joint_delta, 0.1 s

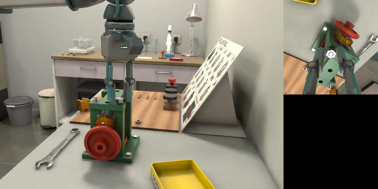R joints 0 94 149 149 0 -94 57, 805 -3 165, 0 0 -100, -84 -55 0, 25. Torso joints 653. Base. Camera 931 -569 336, -13 95 -28, 99 14 3

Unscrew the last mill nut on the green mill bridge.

R500500500500500500850500
